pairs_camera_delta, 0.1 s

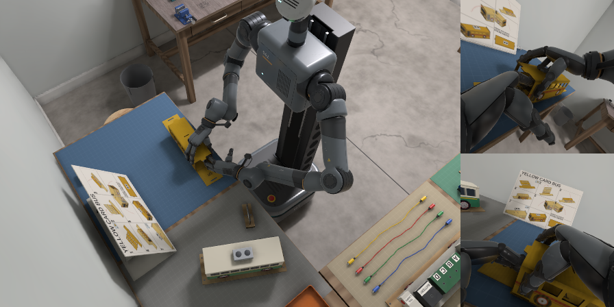R -128 12 1582, 3 83 56, -81 35 -48, 88, tips 17 -8 123, 28 98 124, 6 95 125, -14 42 57. L -53 -1 1615, -21 -58 79, 97 -19 12, 96, tips 17 13 122, 29 -106 123, 6 -107 125, -18 -107 120. Base. Camera 1430, -2 -51 -86

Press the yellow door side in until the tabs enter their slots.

R: position x=-2 y=+6 z=+11 rotation rx=-1.8 ry=-1.1 rz=+0.7 grip=-16 thumb thumb_x=+0 thumb_y=+27 thumb_z=+3 index index_x=-1 index_y=-17 index_z=+1 middle middle_x=+0 middle_y=-10 middle_z=-1 ring ring_x=+0 ring_y=+0 ring_z=+0 | L: position x=+1 y=+3 z=+5 rotation rx=+0.4 ry=+1.5 rz=-0.9 thumb thumb_x=+0 thumb_y=+0 thumb_z=+0 index index_x=+0 index_y=+0 index_z=-1 middle middle_x=+0 middle_y=+0 middle_z=+0 ring ring_x=+1 ring_y=+6 ring_z=+2 | base forward=+0 left=+0 turn_left=+0.0
